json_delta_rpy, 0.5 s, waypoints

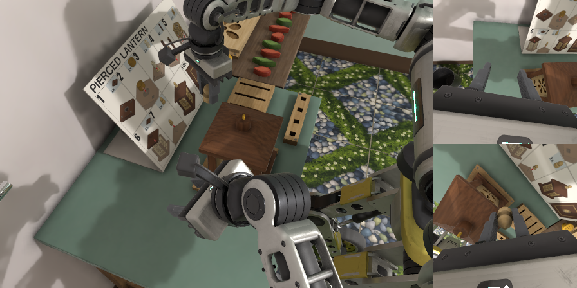R 504 -35 226, 1 0 -100, 81 -58 1, 29. L 444 245 267, 67 -20 -71, -29 -96 0, 54. Base. Camera 310 463 746, 20 -56 -80, -95 -31 -2

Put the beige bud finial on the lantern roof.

{"right": {"position": {"x": -56.6, "y": 24.6, "z": 33.0}, "rotation": {"roll": -0.2, "pitch": 0.3, "yaw": 21.0}, "grip": 0.00}, "left": {"position": {"x": -0.1, "y": 0.0, "z": 0.1}}, "base": {"forward": -0.2, "left": 0.0, "turn_left": 0.0}}
